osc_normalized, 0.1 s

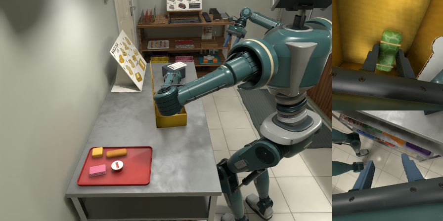R 505 -193 1019, -3 56 -83, 100 3 -2, 55. L 352 335 831, -1 0 -100, -47 -88 1, 34. Base. Camera -419 884 1533, 68 -44 -58, -56 -83 -4

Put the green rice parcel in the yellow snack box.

[0.000, 0.000, 0.000, 0.000, 0.000, 0.000, 0.00, -0.001, -0.001, -0.012, 0.000, 0.000, 0.000, 0.18, 0.000, 0.000, 0.000]
